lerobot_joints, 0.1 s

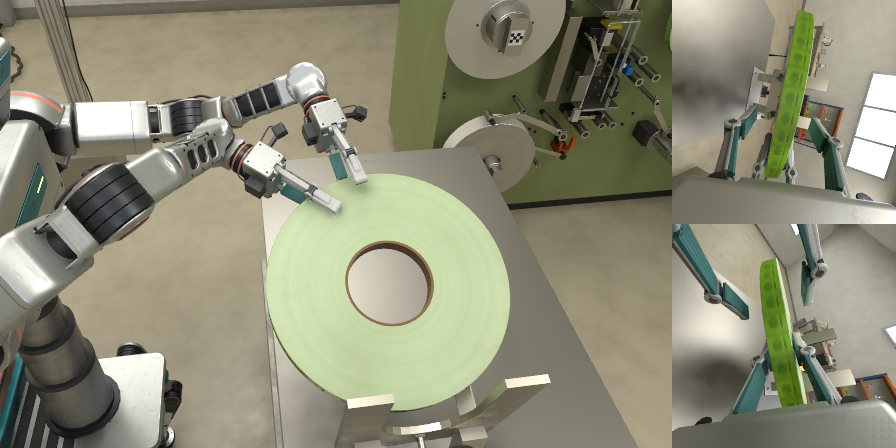R joints 128 -4 -121 85 -156 118 5, 690 -92 1291, 79 -55 -27, 2 -41 91, 30. L joints 83 7 -40 54 -110 80 24, 746 -53 1305, 26 -89 -38, 1 -39 92, 88. Torso joints 345. Camera 562 -918 2045, 12 71 -69, 99 -15 2
{"right_j1.pos": 128.0, "right_j2.pos": -4.2, "right_j3.pos": -120.9, "right_j4.pos": 84.9, "right_j5.pos": -155.6, "right_j6.pos": 118.3, "right_j7.pos": 4.9, "right_grip.pos": 21, "left_j1.pos": 83.3, "left_j2.pos": 7.3, "left_j3.pos": -40.3, "left_j4.pos": 54.0, "left_j5.pos": -110.4, "left_j6.pos": 80.5, "left_j7.pos": 24.0, "left_grip.pos": 61, "t1.pos": 345.0}

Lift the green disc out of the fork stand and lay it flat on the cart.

{"right_j1.pos": 128.5, "right_j2.pos": -3.6, "right_j3.pos": -120.0, "right_j4.pos": 86.1, "right_j5.pos": -156.6, "right_j6.pos": 118.2, "right_j7.pos": 6.5, "right_grip.pos": 14, "left_j1.pos": 83.0, "left_j2.pos": 6.2, "left_j3.pos": -40.5, "left_j4.pos": 53.4, "left_j5.pos": -110.6, "left_j6.pos": 79.3, "left_j7.pos": 24.3, "left_grip.pos": 61, "t1.pos": 345.3}
